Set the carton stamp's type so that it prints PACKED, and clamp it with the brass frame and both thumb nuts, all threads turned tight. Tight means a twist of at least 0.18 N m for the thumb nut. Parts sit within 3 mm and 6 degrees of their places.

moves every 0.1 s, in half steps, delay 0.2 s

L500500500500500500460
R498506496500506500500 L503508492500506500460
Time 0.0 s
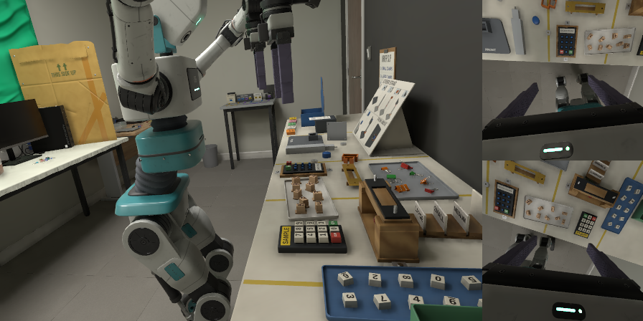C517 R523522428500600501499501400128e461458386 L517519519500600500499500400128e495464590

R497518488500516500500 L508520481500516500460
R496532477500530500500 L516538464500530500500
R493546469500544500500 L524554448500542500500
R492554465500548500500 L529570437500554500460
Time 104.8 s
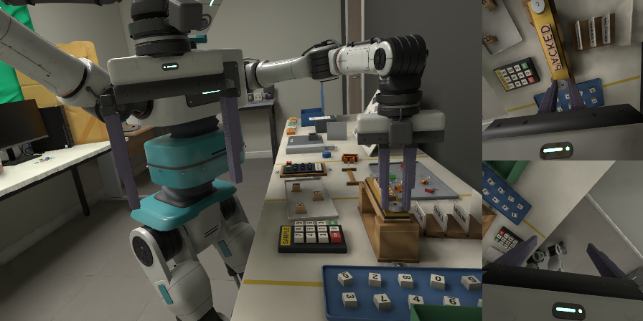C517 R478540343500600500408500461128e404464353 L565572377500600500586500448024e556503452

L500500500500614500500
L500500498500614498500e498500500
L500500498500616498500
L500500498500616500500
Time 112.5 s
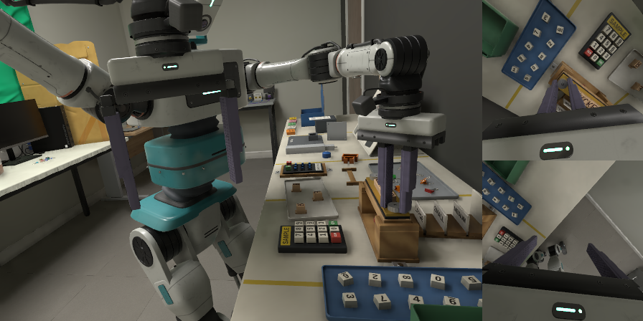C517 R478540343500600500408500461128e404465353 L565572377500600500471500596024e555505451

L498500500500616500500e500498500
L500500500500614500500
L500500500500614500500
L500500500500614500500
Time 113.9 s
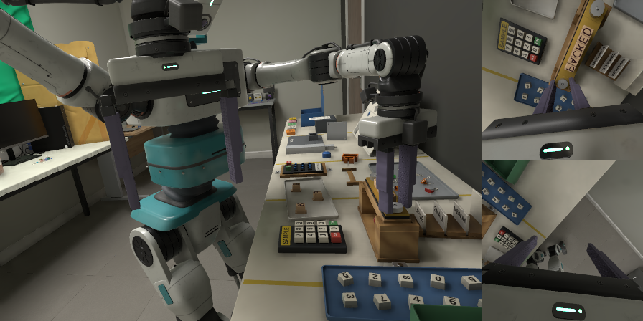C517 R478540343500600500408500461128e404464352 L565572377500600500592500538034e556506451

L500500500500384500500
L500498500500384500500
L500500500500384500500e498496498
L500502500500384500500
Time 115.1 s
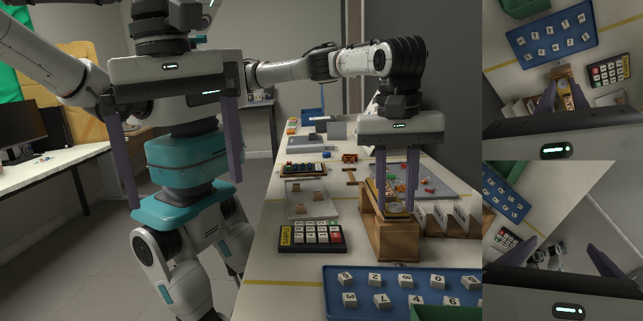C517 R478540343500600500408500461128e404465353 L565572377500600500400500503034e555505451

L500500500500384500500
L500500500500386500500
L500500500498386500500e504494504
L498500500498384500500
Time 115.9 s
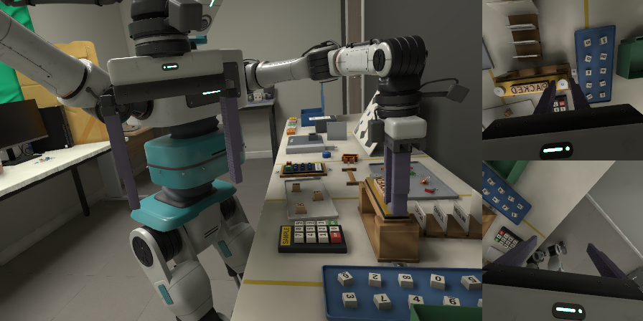C517 R478540343500600500408500461128e404465353 L565572377500600500514500401034e555504451

L500498500500384500500
L500500500500384500500
L500500500500392500479e500494502
L500500500500436500500
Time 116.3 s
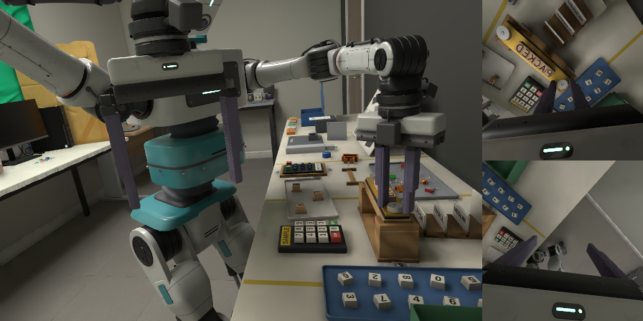C517 R478540343500600500408500461128e404465353 L565572377500600500585500447034e555504451

L500500500500488500500
L500500500500548500500
L500500500500592500500
L500500500500610500500
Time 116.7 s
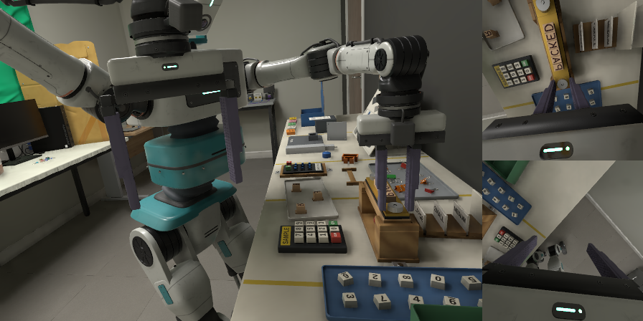C517 R478540343500600500408500461128e404465353 L565572377500600500591500459024e555503451

L500500500500614500500e502502504
L500500500500616500500
L500500500500616500500
L500500500500616500500e500498500
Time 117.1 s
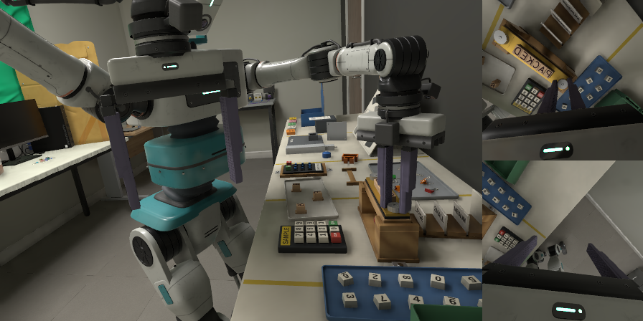C517 R478540343500600500408500461128e404465353 L565572377500600500539500408024e555504451

L500500500500616500500
L500500500500614500500
L500500500500614500500
L500500500500616500500e500496502
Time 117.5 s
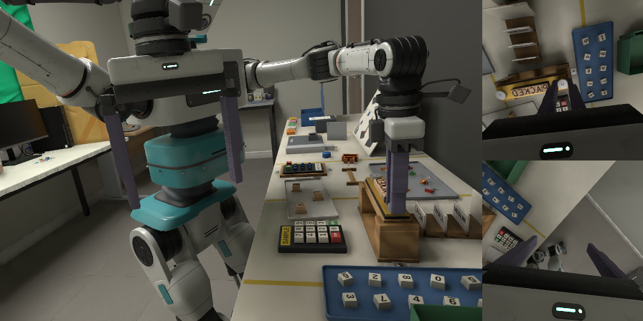C517 R478540343500600500408500461128e404464352 L565572377500600500446500416024e555505451

L500500500500616500500
L500500500500614500500
L500500502500614500500
L500500502500616500500e502498502
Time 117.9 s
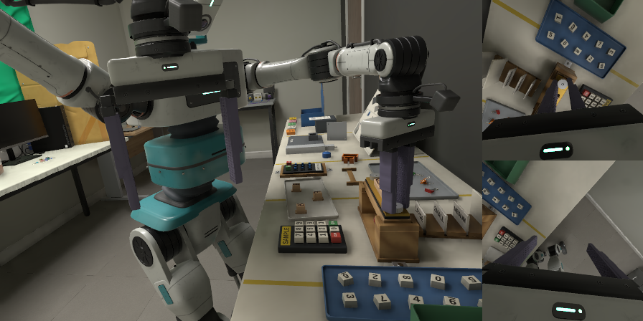C517 R478540343500600500408500461128e404465353 L565572377500600500401500487024e555505451

L500500500500616500500
L500500500500614500500
L500500500500614500500
L500500500500616500500e500500502
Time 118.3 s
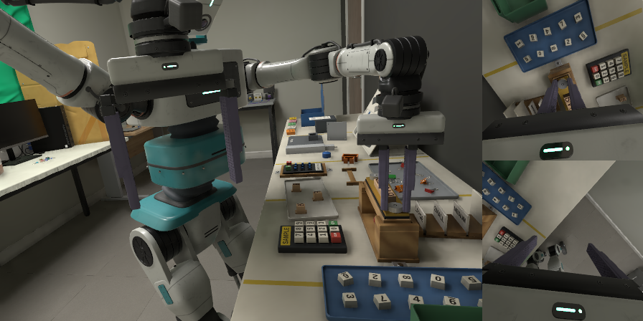C517 R478540343500600500408500461128e404465353 L565572377500600500426500567024e556505451

L500500500500616500500
L500500500500614500500
L500500500500614500500e498498498
L500500500500616500500
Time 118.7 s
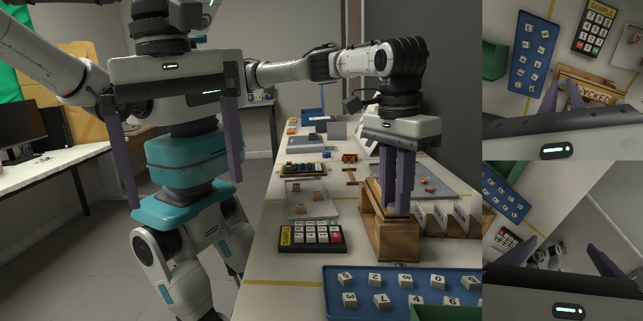C517 R478540343500600500408500461128e404464352 L565572377500600500493500600024e555506451

L500500500500616500500
L500500500500616500500
L500500500500608500510e500494502
L500500500498568500500
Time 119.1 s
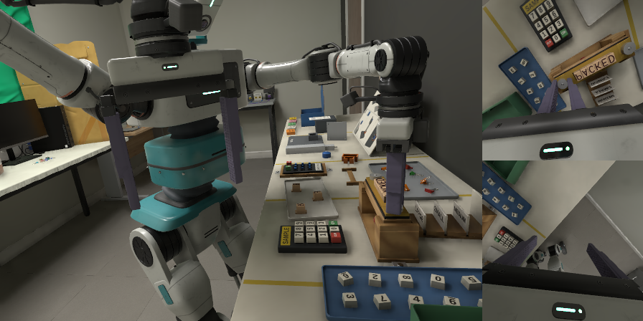C517 R478540343500600500408500461128e404465353 L565572377500600500579500562024e555506451

L500500500500528500500
hold
hold
hold
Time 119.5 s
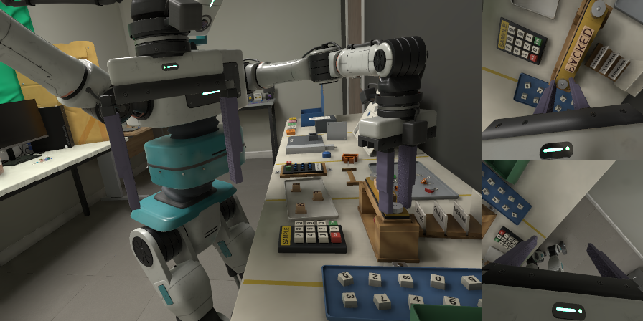C517 R478540343500600500408500461128e404465353 L565572377500600500594500534034e555505451

hold
hold
L500500500500452500500
L500500500500402500500
L502500500500384500500
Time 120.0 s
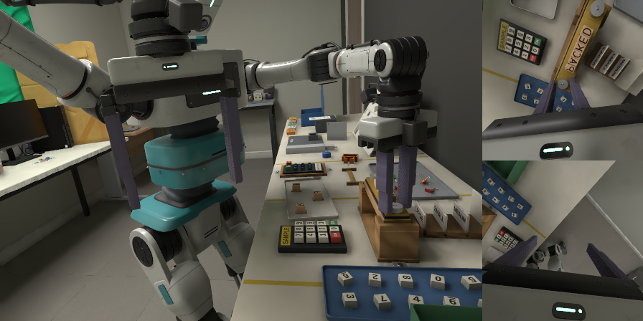C517 R478540343500600500408500461128e404465353 L565572377500600500588500547034e555505451

L502500500500384500500e502498504
L500500500500384500500
L500500500500384500500
L498502500500384500500e500498498
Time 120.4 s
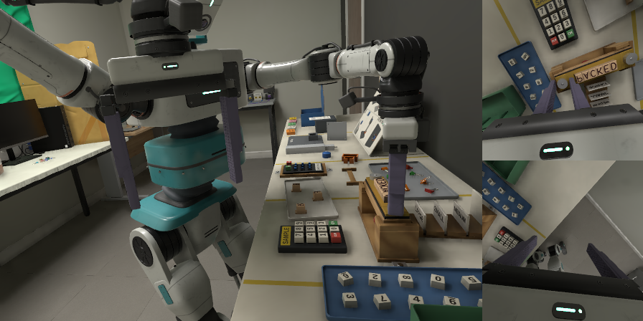C517 R478540343500600500408500461128e404464352 L565572377500600500510500599034e556505451

L500500500500384500500
L500498500500384500500
L500500500500384500500e500498500
L500500500500384500500
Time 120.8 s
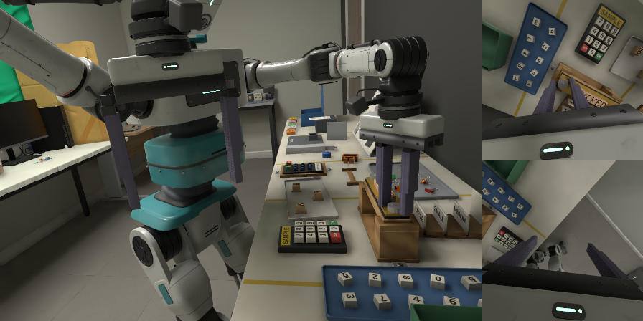C517 R478540343500600500408500461128e404464352 L565572377500600500438500579034e556506452

L500500500500386500500
L500502500500386500500e498494498
L500500500500384500500
L500498500500384500500
